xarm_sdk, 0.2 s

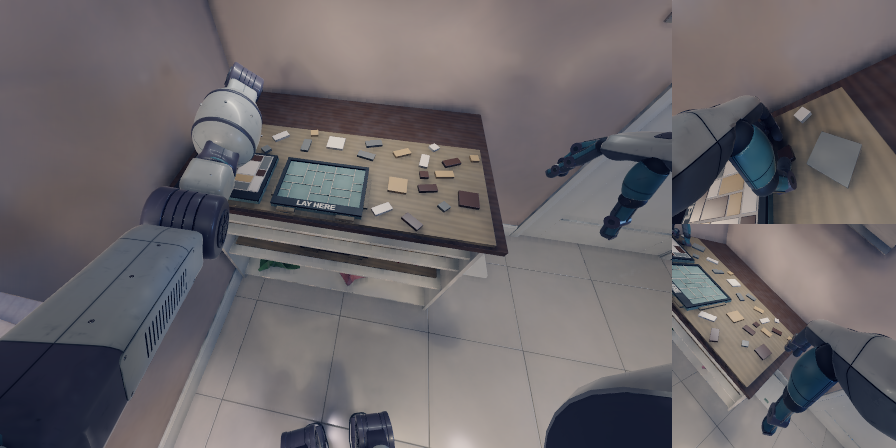R 425 -507 245, 0 0 -100, 100 0 0, 119, tips 21 -14 152, 30 130 154, 6 130 155. L 961 231 19, 1 0 -100, -15 -99 0, 20, tips 24 -30 132, 25 -86 135, 8 -54 93. Base. Camera 199 -12 615, 54 -9 -83, -16 -99 0
right.set_servo_cartesian([424.8, -507.1, 244.7, 180.0, -0.1, 90.0])
right.set_gripper_position(850)
right.move_thumb(21.3, -13.5, 151.9)
right.move_index(30.0, 129.5, 153.6)
right.move_middle(5.7, 130.2, 154.5)
left.set_servo_cartesian([960.9, 230.9, 19.1, 180.0, -0.3, -8.5])
left.set_gripper_position(140)
left.move_thumb(23.8, -30.4, 132.4)
left.move_index(25.3, -86.4, 135.0)
left.move_middle(8.4, -54.5, 93.0)
base.move(0.0, 0.0, 0.0)

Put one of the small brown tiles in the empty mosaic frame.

right.set_servo_cartesian([425.7, -506.4, 244.9, 180.0, 0.0, 90.0])
left.set_servo_cartesian([960.9, 231.0, 15.1, 180.1, -0.2, -8.5])
left.set_gripper_position(146)
left.move_thumb(24.1, -29.6, 133.4)
left.move_index(25.2, -87.3, 135.2)
left.move_middle(8.6, -54.5, 93.6)
base.move(0.1, 0.1, 0.0)
